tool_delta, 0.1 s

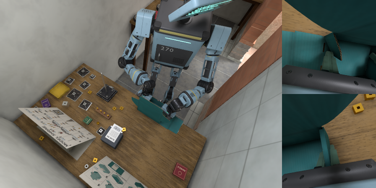R 59 1093 529, -28 87 -40, -83 -1 56, 9. L 226 1087 427, -36 93 -9, -76 -24 60, 0. Base. Camera 1116, 5 86 50, 100 -6 0

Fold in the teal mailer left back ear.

R500500500500500500497 L513520510508500498501 B500500500
